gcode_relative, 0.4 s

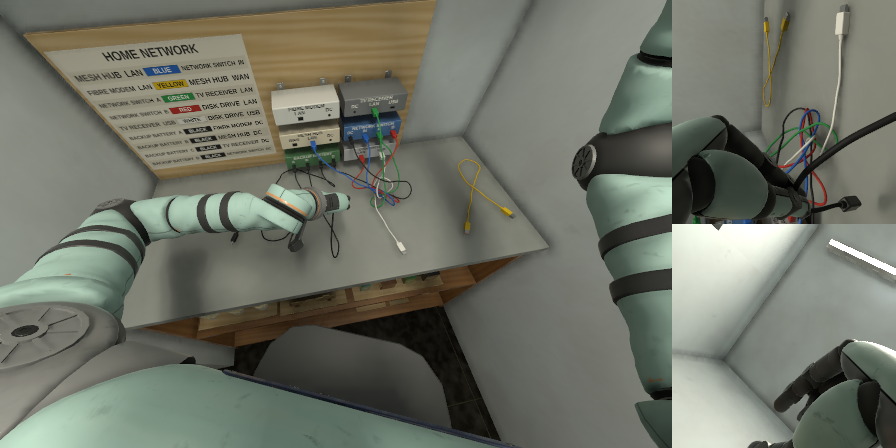R 475 -47 812, 60 71 37, -62 13 77, 16, tips 13 20 104, 12 60 105, 6 36 63. L 458 102 140, 61 24 -75, -38 93 -1, 0, tips 13 -36 106, 15 -43 106, 5 -38 53. Base. Head 12 51. Camera 120 16 579, 53 13 -84, 20 -98 -2

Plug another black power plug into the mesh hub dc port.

T1 G91 G1 X0.0 Y0.0 Z0.0 A0.0 B0.0 C0.0 S16.1
T2 G91 G1 X-34.0 Y-3.8 Z-56.9
